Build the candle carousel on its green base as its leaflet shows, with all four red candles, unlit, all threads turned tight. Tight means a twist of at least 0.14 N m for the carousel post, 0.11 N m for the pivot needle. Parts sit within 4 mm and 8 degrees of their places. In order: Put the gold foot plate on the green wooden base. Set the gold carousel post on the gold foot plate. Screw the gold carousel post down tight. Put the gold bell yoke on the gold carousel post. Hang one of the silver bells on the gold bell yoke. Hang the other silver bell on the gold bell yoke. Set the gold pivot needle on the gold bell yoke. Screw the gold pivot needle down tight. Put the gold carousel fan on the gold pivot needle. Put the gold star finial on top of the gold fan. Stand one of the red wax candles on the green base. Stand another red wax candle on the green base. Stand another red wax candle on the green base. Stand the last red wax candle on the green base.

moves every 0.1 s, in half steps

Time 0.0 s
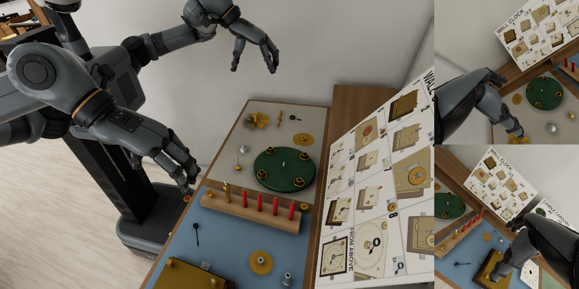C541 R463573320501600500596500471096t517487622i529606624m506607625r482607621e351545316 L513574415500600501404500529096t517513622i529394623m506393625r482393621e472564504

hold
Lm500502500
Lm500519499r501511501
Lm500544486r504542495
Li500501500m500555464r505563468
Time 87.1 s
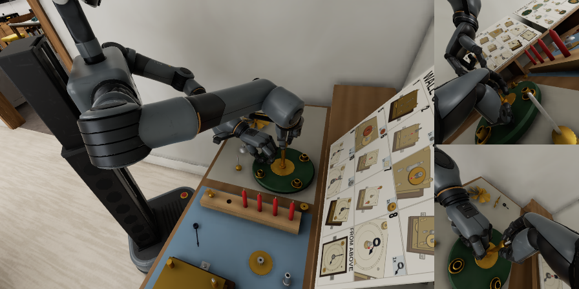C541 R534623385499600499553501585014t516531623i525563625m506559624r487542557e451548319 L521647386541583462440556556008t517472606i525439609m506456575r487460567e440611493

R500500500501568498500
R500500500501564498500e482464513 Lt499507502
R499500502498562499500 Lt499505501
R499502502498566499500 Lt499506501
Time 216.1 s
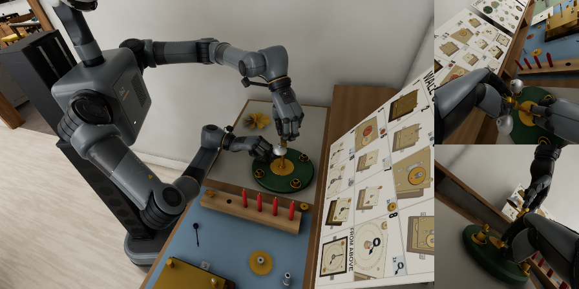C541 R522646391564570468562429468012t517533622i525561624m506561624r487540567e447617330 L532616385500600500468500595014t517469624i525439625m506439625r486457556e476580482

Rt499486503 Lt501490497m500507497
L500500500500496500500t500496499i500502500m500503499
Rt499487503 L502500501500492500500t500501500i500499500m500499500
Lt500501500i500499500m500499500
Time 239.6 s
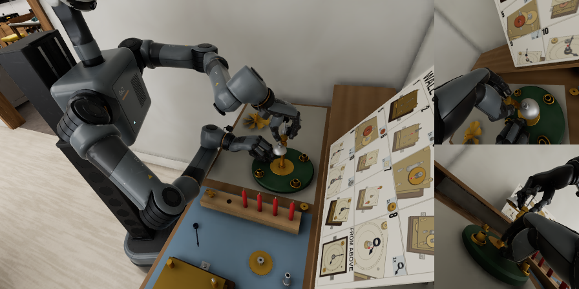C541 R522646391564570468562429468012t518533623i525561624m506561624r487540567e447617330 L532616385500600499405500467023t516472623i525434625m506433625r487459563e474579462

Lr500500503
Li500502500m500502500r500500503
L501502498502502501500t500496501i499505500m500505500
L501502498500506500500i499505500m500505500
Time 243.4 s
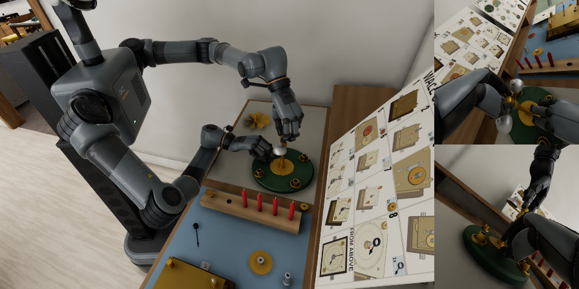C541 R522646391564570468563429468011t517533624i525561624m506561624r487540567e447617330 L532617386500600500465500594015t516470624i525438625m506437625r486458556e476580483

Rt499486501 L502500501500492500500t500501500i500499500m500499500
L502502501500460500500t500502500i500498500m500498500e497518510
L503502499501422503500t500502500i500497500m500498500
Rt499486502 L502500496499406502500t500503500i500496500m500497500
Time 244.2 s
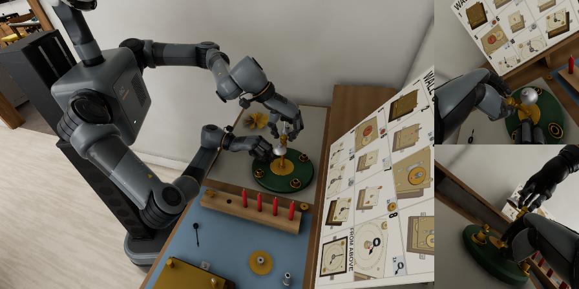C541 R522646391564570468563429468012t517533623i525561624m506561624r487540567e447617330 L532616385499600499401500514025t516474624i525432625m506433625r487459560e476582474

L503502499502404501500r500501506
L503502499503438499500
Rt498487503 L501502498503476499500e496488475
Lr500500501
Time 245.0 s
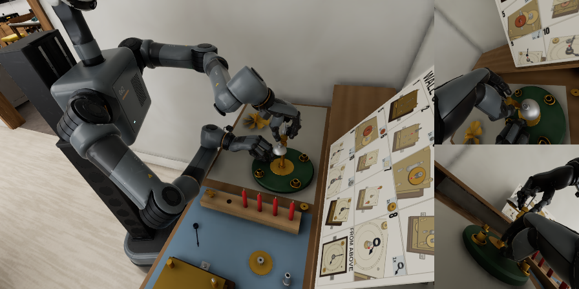C541 R522646391564570468563429468011t517533624i525561624m506561624r487540567e447617330 L533616385501600500406501467024t517474624i525433625m506433625r487460567e474579462

hold
hold
Rt499486502 L501502498500504500500t500494500i499507500m500506500
L501502498500506500500
L502502501500506500500t500494499i499507499m500506499
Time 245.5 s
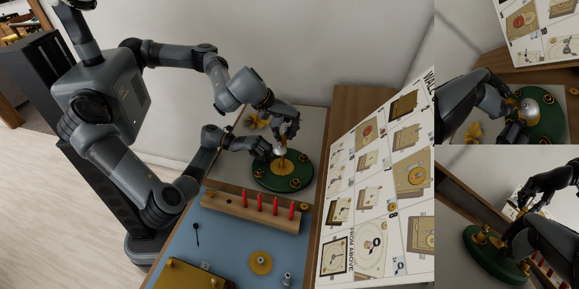C541 R522646391564570468563429468011t517533624i525561624m506561624r487540567e447617330 L532616385501600500405501470016t517470624i525438625m506437625r487460567e474579462

L502502501500506500500t500498499m500502499
L502502501499506502500t501494498i500504498m500503498r500500499
L502502501499506502500t501489497i500506498m500505498r500500497
L502500501500504500500t501486497i499507498m500506498
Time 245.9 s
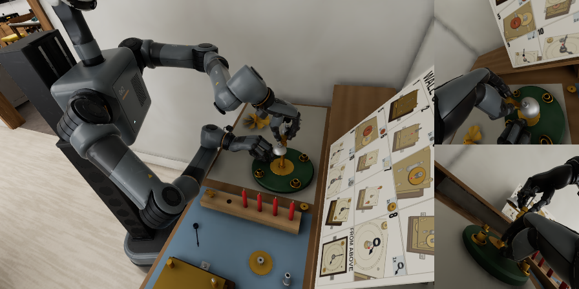C541 R522646391564570468563429468011t517533624i525561624m506561624r487540567e447617330 L532617385500600499403500474014t517470623i525439625m506438625r487460565e475580464

Lr500500497
Lr500500497
Rt499486501 Lr500500497
L502502501500508500500r500500497
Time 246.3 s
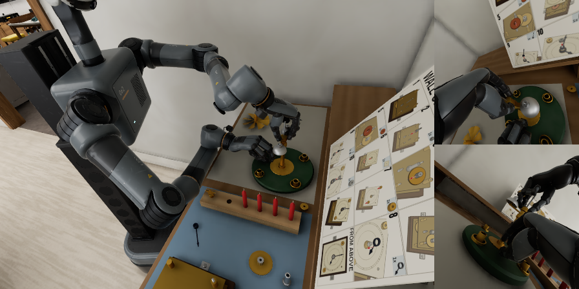C541 R522646391564570468563429468012t517533623i525561624m506561624r487540567e447617330 L532617385500600500403500475014t517469624i525439625m506438625r487460561e475580464

L502502501500542500500
Rt498486502 L500500500500578500500t500488496r500499497
L499500502500594500500
L499502502498598499500e501504569
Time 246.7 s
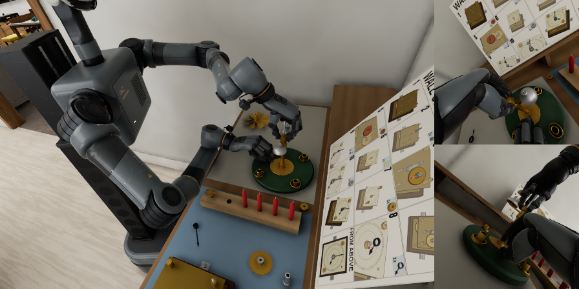C541 R522646391564570468563429468012t517533623i525561624m506561624r487540567e447617330 L532617385500600500405500532014t517469624i525439625m506438625r487459558e476581476

L501502503498600499500r500499499
Rt498487503 L501500503498600499500
L503502504498598499500
L503502504498590499500
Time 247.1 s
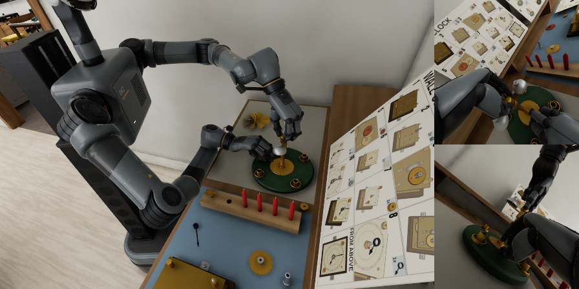C541 R522646391564570468562429468012t517533623i525561624m506561624r487540567e447617330 L532617386500600500452500588014t517469623i525439625m506438625r487458557e475581484

L501500503498558499500
L502500501499520502500
hold
Rt499487502
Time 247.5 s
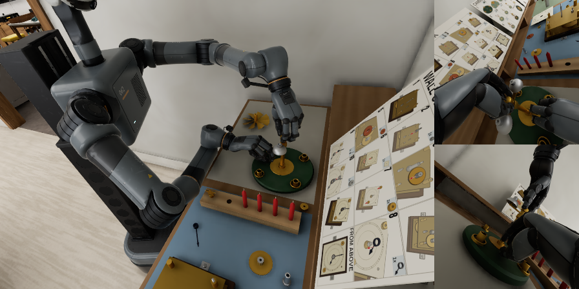C541 R522646391564570468563429468011t517533623i525561624m506561624r487540567e447617330 L532617386500600500467500595014t517469623i525439625m506438625r487458557e475581482

Lt500491498i500506498m500505498r500499499
L502500501500496500500t500497499i500502499m500502499r500499500
L502500501500494500500t500501500i500499500m500499500r500501500
L502502501500494500500t500501500i500499500m500499500r500501501
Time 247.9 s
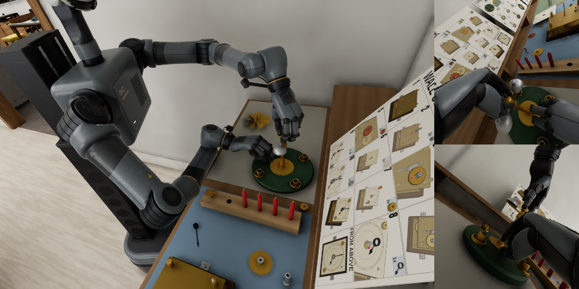C541 R522646391564570468563429468011t517533623i525561624m506561624r487540567e447617330 L532617386500600500465500594016t517470624i525438625m506436625r487458557e475581483

L502502501500490500500t500502500i500498500m500498500
L503500499502460501500t500502500i500498500m500498500
L501502498502424501500t500504500i500496500m500496500
L500502496500406500500t500502500
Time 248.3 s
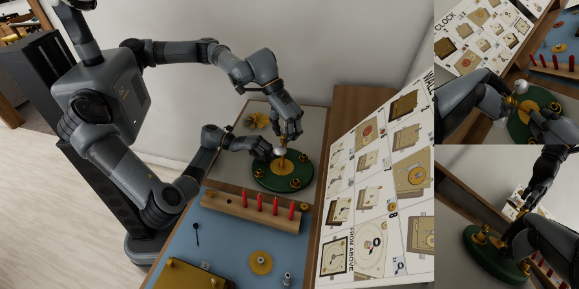C541 R522646391564570468563429468011t517533623i525561624m506561624r487540567e447617330 L532617386500600500431499572023t517473624i525434625m506433625r487458558e475581484

L502500496499402502500i500497500
L503500495499400502500r500501504e504492452
L503502495502400501500m500501499r500501505
Rt499486502 L504502497502398501500i500500499r500501506
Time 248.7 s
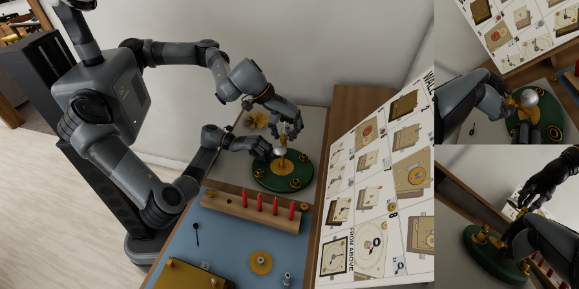C541 R522646391564570468563429468011t517533623i525561624m506561624r487540567e447617330 L532617385500600499400500504025t517473624i525432625m506433625r487459562e476580475

L503502499502402501500r500501505
L501502498502438501500i500501500
Lr500500502
L502502501502496501500
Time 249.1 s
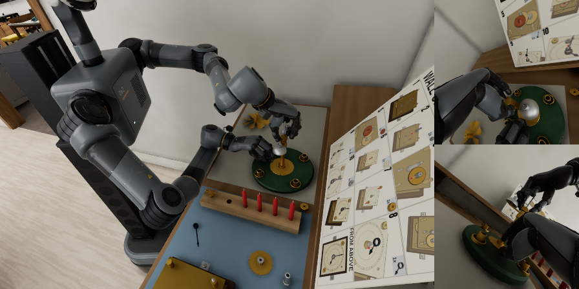C541 R522646391564570468562429468011t517533623i525561624m506561624r487540567e447617330 L533616385500600499405500467024t517473624i525433625m506433624r487460566e474579462

Lr500500501
hold
Lt500498500i500503500m500502500
L500502500500504500500t500495500i499506500m500505500
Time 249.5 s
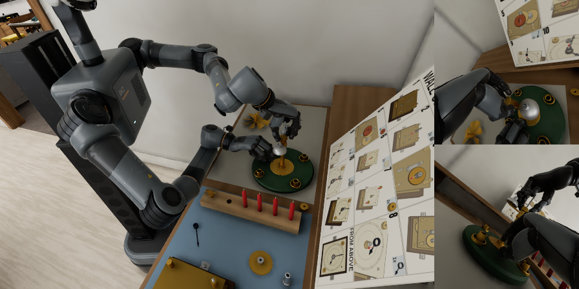C541 R522646391564570468563429468011t517533623i525561624m506561624r487540567e447617330 L532617385500600500405500468022t517472624i525435625m506434624r487460567e474579461

Rt498486501 L502502501500506500500i499506500e502494508
L502502501500506500500t500496500i499506500m500505500
Rt498487502 L502500501500506500500t500501500i500502499m500505500
L502502501500508500500t500497499i500503499m500501499
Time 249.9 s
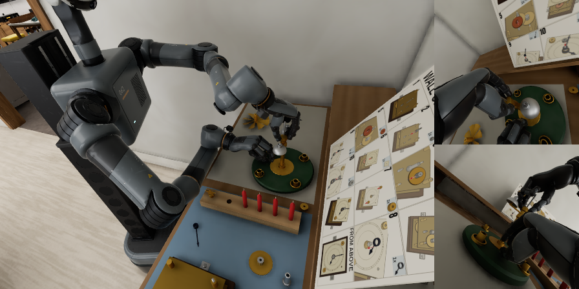C541 R522646391564570468563429468012t517533623i525561624m506561624r487540567e447617330 L533617385500600500404500472016t517471624i525439625m506439625r487460567e475579463

L500502500500508500500t501492498i500505499m500502499r500500499
Lt501487497i499506498m500503498r500500497
Lt501487497i499507498m500505498
Li499508498r500500497
